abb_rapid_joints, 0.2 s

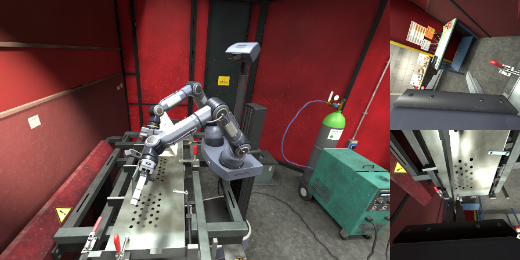R joints -40 50 -17 68 17 45 -53, 581 141 337, 28 47 -84, -93 34 -12, 3. L joints 0 39 -15 74 91 -52 37, 644 509 376, 39 82 -41, 19 -51 -84, 56. Torso joints 575. Base. Camera 604 986 836, -29 -87 -41, -95 30 5
T_ROB_R: MoveAbsJ [-40.4,50.2,-16.5,67.8,16.9,45.3,-53.4], vmax, fine, tool0;
T_ROB_R: g_MoveTo 2.9;
T_ROB_L: MoveAbsJ [-0.3,38.9,-15.1,73.6,90.9,-52.2,36.7], vmax, fine, tool0;
T_ROB_L: g_MoveTo 55.9;
Set_torso [574.6];
Set_base [0.0,0.0,0.0];

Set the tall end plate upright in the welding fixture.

T_ROB_R: MoveAbsJ [-41.1,45.4,-18.1,64.5,15.9,52.9,-48.9], vmax, fine, tool0;
T_ROB_R: g_MoveTo 0.0;
T_ROB_L: MoveAbsJ [-0.9,37.5,-16.7,75.7,80.4,-44.7,45.1], vmax, fine, tool0;
Set_base [0.1,0.0,0.0];
